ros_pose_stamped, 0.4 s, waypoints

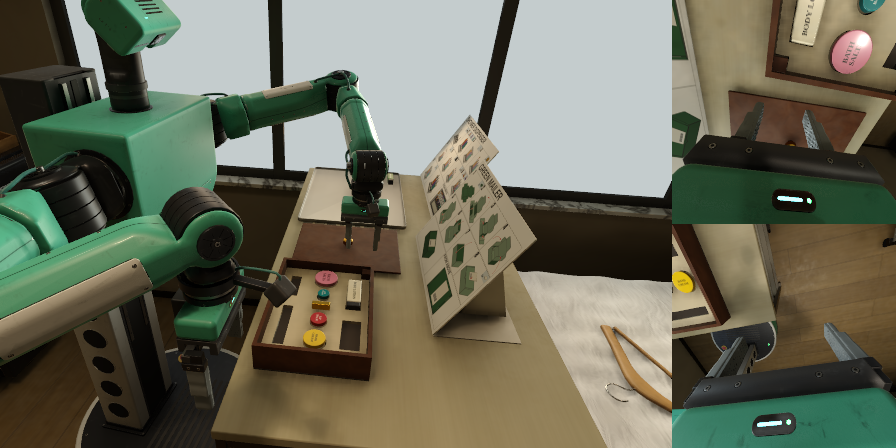R 405 -394 1033, 0 0 -100, 9 -100 0, 110. L 534 123 921, 0 0 -100, -100 -10 0, 56. Base. Camera 608 -749 1469, -14 86 -49, 98 19 4
right_pose: {position: {x: 0.4047, y: -0.3945, z: 1.0328}, orientation: {x: -0.999, y: -0.046, z: -0.002, w: 0.002}}
right_gripper: {position: 0.1097}
left_pose: {position: {x: 0.5340, y: 0.1234, z: 0.9210}, orientation: {x: -0.741, y: 0.672, z: -0.002, w: 0.001}}
left_gripper: {position: 0.0560}
base: {forward: 0.0000, left: 0.0000, turn_left: 0.000}

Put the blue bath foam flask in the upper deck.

right_pose: {position: {x: 0.4047, y: -0.3939, z: 1.0328}, orientation: {x: -0.999, y: -0.046, z: -0.002, w: 0.001}}
left_pose: {position: {x: 0.5313, y: 0.2718, z: 0.9151}, orientation: {x: -0.741, y: 0.672, z: 0.001, w: 0.001}}
